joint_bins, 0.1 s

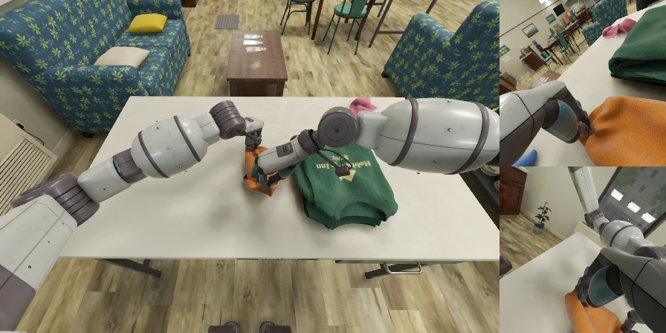R joints 97 57 -94 125 101 -40 -40, 489 -50 908, -2 17 -99, -8 98 17, 0, tips 19 51 153, 31 62 155, 6 61 153. L joints 71 32 -64 104 33 -66 37, 715 -12 821, 2 -1 -100, -89 46 -2, 0, tips 21 -47 153, 32 -63 155, 6 -61 154. Torso joints 473. Base. Head 0 55. Camera 191 0 1423, 57 0 -82, 0 -100 0

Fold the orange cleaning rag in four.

128 128 128 128 128 128 128 0 128 128 128 128 128 128 128 128 128 129 128 129 129 129 127 128 0 128 128 128 128 128 128 128 128 128 128 128 128 128 128 128
